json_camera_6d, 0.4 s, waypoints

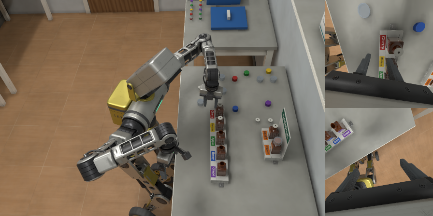R 29 222 1310, 8 64 76, -38 73 -57, 110. L 254 -17 1748, 6 69 72, 95 17 -24, 44. Base. Camera 1469, -8 -64 -76
{"right": {"position": [0.029, 0.222, 1.310], "rotation": [0.924, 0.242, -0.296, -0.375, 0.728, -0.574], "gripper": 0.110}, "left": {"position": [0.254, -0.017, 1.748], "rotation": [0.291, -0.700, 0.652, 0.955, 0.171, -0.243], "gripper": 0.044}, "base": [0.000, 0.000, 0.000]}

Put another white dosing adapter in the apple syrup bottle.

{"right": {"position": [0.029, 0.222, 1.310], "rotation": [0.924, 0.242, -0.297, -0.375, 0.727, -0.575], "gripper": 0.110}, "left": {"position": [0.221, -0.083, 1.836], "rotation": [0.695, -0.456, 0.556, 0.717, 0.499, -0.487], "gripper": 0.044}, "base": [0.000, 0.000, 0.000]}
